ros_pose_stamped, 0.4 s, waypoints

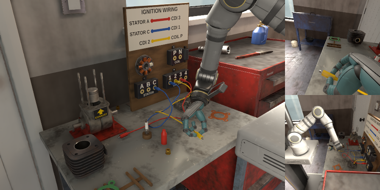R 315 154 39, -57 17 -80, 29 96 0, 2, tips 15 28 90, 15 48 92, 6 37 54. Base. Camera -74 629 440, 75 -53 -39, -59 -81 -5
pose: {position: {x: 0.3149, y: 0.1541, z: 0.0387}, orientation: {x: -0.138, y: -0.939, z: -0.043, w: 0.312}}
gripper: {position: 0.0017}
thumb: {thumb_x: 0.0150, thumb_y: 0.0283, thumb_z: 0.0897}
index: {index_x: 0.0153, index_y: 0.0481, index_z: 0.0916}
middle: {middle_x: 0.0056, middle_y: 0.0371, middle_z: 0.0542}
base: {forward: 0.0000, left: 0.0000, turn_left: 0.000}

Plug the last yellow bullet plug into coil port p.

pose: {position: {x: 0.3148, y: 0.1542, z: 0.0438}, orientation: {x: -0.137, y: -0.939, z: -0.043, w: 0.314}}
gripper: {position: 0.0000}
thumb: {thumb_x: 0.0162, thumb_y: 0.0345, thumb_z: 0.0870}
index: {index_x: 0.0170, index_y: 0.0413, index_z: 0.0879}
middle: {middle_x: 0.0056, middle_y: 0.0381, middle_z: 0.0524}
base: {forward: 0.0001, left: 0.0000, turn_left: 0.000}
